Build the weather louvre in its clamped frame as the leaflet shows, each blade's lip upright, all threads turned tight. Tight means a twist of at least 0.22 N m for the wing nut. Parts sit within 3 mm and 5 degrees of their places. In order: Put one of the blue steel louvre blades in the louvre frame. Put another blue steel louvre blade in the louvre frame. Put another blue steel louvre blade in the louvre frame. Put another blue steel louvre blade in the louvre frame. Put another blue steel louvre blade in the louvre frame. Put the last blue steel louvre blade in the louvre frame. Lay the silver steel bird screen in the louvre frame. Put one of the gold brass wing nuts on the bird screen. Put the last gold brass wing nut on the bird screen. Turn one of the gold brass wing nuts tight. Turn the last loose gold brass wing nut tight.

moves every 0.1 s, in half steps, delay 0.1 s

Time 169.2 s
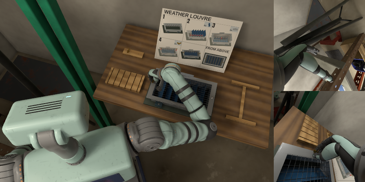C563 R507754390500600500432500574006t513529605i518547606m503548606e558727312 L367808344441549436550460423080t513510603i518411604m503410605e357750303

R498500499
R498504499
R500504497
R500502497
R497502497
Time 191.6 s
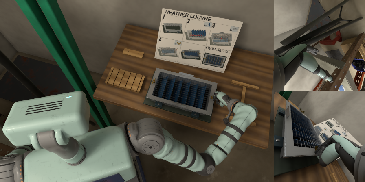C563 R582755360486594530458467585000t518537568i514541605m505537563e551735278 L367808344441549436550460423080t513510603i518411604m503410605e357750303

R473496514
R481496526
R496498533
R510498532
R524496522
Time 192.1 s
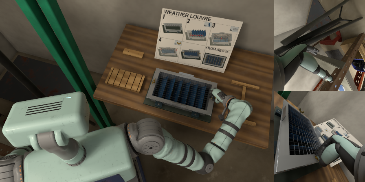C563 R580755366485594529458467585000t518537568i515537604m505537563e552735282 L367808344441549436550460423080t513510603i518411604m503410605e357750303

R532496508500500500500i499505502
R535498492
R526498477i499502501
R512498466
R497496462
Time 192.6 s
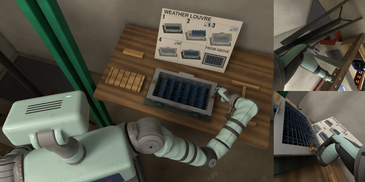C563 R587755364485594529458467585000t518537568i514546606m505537563e554733283 L367808344441549436550460423080t513510603i518411604m503410605e357750303

R481496469i501496499
R469496478i501494498
R459498493e482518488
R461496510
R474496526i500499500
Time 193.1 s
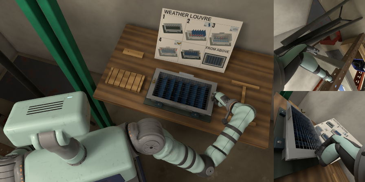C563 R580755360486594529458467585000t518537568i515538604m505537563e550736278 L367808343441549436550460423080t513510603i518411604m503410605e357750303

R491498534i500501501
R509498533i500501501
R523498526i499504502
R530498511i499505502
R532496495
